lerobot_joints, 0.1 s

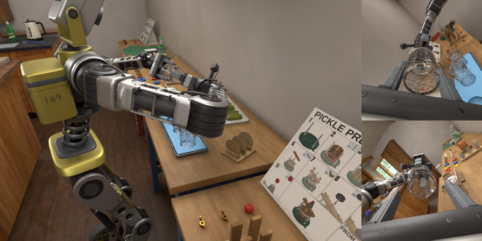R joints 80 63 -97 110 5 43 -79, 401 -73 1094, 0 100 0, 87 0 -50, 88. L joints 46 50 -54 112 -36 40 -136, 399 23 1094, 0 -100 0, -50 0 -87, 60. Torso joints 436. Base. Camera -88 -828 1413, 46 73 -50, 84 -55 -3
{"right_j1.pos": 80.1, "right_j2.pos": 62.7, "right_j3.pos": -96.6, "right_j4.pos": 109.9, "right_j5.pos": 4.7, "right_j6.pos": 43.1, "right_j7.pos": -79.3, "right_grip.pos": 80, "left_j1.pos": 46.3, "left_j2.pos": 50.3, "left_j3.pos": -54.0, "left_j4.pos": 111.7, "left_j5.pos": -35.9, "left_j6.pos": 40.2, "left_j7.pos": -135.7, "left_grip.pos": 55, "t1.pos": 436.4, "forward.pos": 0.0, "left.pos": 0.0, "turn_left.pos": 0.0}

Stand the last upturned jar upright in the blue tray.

{"right_j1.pos": 78.9, "right_j2.pos": 58.4, "right_j3.pos": -95.4, "right_j4.pos": 110.2, "right_j5.pos": 5.1, "right_j6.pos": 39.7, "right_j7.pos": -79.8, "right_grip.pos": 75, "left_j1.pos": 46.2, "left_j2.pos": 50.3, "left_j3.pos": -54.0, "left_j4.pos": 111.7, "left_j5.pos": -35.8, "left_j6.pos": 40.2, "left_j7.pos": -135.7, "left_grip.pos": 46, "t1.pos": 436.4, "forward.pos": 0.0, "left.pos": 0.0, "turn_left.pos": 0.0}
